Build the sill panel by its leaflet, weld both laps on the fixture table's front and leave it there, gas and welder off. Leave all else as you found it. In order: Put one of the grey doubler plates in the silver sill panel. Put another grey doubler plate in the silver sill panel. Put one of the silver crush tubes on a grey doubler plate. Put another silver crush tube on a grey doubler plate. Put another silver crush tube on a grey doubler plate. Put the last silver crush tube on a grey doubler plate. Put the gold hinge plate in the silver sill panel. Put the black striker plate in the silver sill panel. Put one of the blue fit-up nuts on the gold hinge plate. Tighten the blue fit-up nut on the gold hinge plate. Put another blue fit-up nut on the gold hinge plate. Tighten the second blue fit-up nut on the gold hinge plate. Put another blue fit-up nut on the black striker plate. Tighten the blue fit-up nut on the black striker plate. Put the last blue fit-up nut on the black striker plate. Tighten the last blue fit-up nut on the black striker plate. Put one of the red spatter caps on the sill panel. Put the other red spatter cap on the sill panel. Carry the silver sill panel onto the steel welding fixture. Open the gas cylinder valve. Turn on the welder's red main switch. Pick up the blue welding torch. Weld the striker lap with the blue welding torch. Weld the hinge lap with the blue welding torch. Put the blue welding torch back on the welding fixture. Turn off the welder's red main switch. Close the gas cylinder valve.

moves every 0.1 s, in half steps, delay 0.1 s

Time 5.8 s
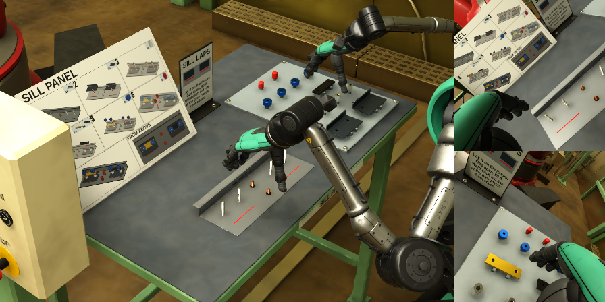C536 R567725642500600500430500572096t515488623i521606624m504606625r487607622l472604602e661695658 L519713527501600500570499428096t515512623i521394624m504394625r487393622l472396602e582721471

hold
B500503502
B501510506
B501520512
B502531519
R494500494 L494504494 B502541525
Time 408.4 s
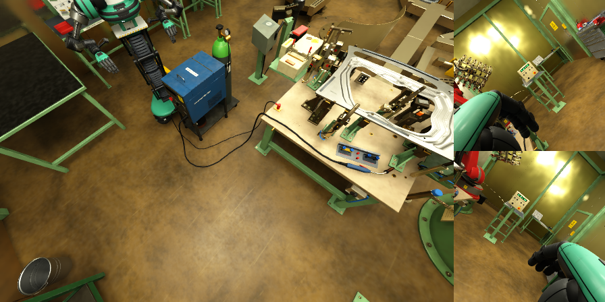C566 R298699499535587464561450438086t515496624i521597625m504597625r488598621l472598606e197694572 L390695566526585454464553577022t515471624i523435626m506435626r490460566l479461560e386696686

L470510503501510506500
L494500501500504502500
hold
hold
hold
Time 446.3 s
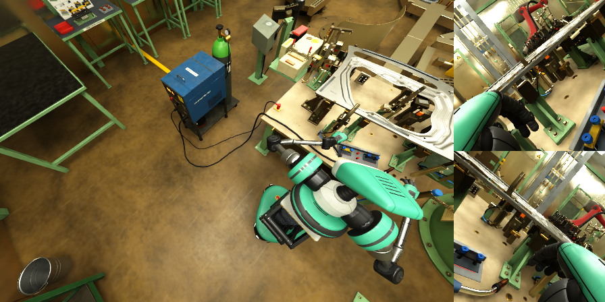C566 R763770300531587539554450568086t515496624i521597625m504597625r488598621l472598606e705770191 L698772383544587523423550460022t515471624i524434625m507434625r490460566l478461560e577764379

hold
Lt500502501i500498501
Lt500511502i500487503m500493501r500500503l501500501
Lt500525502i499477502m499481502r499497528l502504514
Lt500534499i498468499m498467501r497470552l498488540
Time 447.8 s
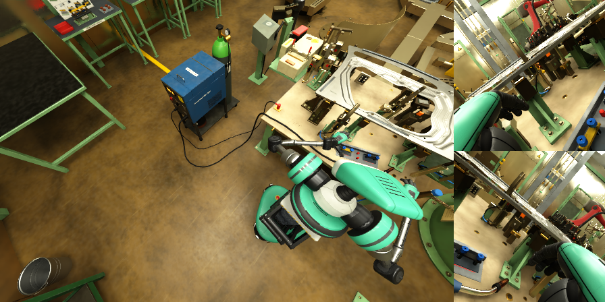C566 R763770300531587539554450568086t515496624i521597625m504597625r488598621l472598606e705770191 L702775382546587517426548452096t515512623i521395624m504394625r487393622l471396602e579766379

L596574455452476487500e593540486
L607576434452476485500e607534482
L613572413456480485500e614526479
L610562401464482486500e614516477
L600548400472486487500e608506476
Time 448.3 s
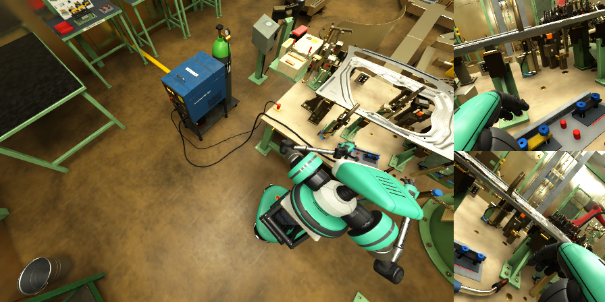C566 R763771300531587538554450568086t515496624i521597625m504597625r488598621l472598606e705770191 L730795363555583491444529422096t515512623i521395624m504394625r487393622l471396602e608775374

L583534410482490486500e594496477
L561522429489494489500e572492482
L537512452495496492500e547492487
L517504476498498496500e523496493
L505500491
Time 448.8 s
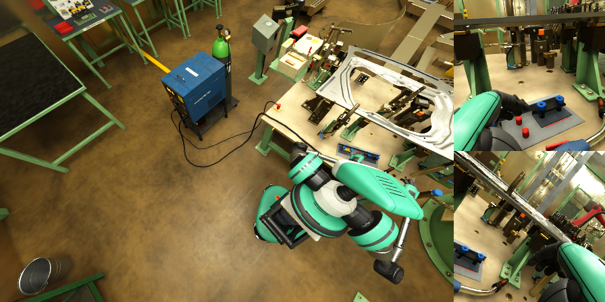C566 R763770300531587539554450568086t515496624i521597625m504597625r488598621l472598606e705770191 L744800348562577487451526417096t515512623i521395624m504394625r487393622l471396602e623774370

hold
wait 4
L504512500t500491501i500510501m500506500r500506500l501504502
L506524499t500485501i500515501m500511500r500512500l501508504
L508530499t500486501i500514501m500512500r500512500l501508504
L508530499t500488500i500512500m500512500r500512500l500506503
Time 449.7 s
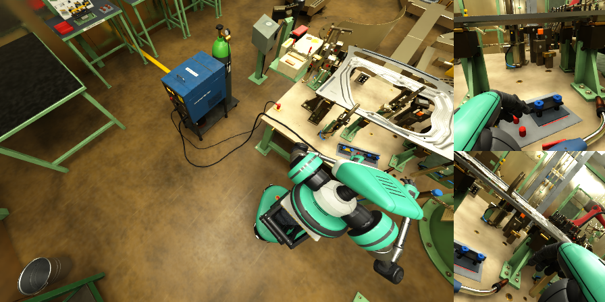C566 R763770300531587539554450568086t515496624i521597625m504597625r488598621l472598606e705770191 L745802347562577487451526417086t515503624i521405625m504400625r487400622l472400604e625775369

L508530497t500495500i500505500m500512500r500512500l500507503
L508530497t500495500i500504500m500505500r500505500l500510503
L508530499t500497500i500502500m500505500r500505500l500504501
L506530499t500495500i500503500m500501500l500504500e505502493
L504528500t500486499i500508500m500504500
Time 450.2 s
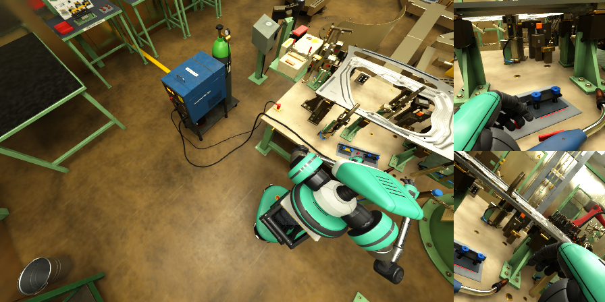C566 R763770300531587539554450568086t515496624i521597625m504597625r488598621l472598606e705770191 L747810347562577487451526417062t515491625i521416625m504414625r487414622l472413609e626777366

L504524500t500498500i500502500m500501500
L502524500500502500500t500504500i500498500m500501500
L502520498
L500520500500500500500
L500520500
